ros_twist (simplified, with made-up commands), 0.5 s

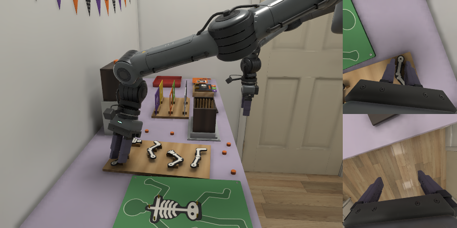R 391 27 23, 0 1 -100, 57 -82 -1, 94. L 431 698 39, -5 38 -93, 99 14 0, 27. Base. Camera -149 1039 441, 66 -65 -37, -70 -71 -1

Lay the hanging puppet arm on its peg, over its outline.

right_twist: {linear: {x: 0.000, y: 0.000, z: 0.000}, angular: {x: 0.00, y: 0.00, z: 0.00}}
right_gripper: {position: 0.094}
left_twist: {linear: {x: 0.000, y: 0.000, z: 0.000}, angular: {x: 0.00, y: 0.00, z: 0.00}}
left_gripper: {position: 0.000}
cmd_vel: {linear: {x: 0.000, y: 0.000}, angular: {z: 0.000}}
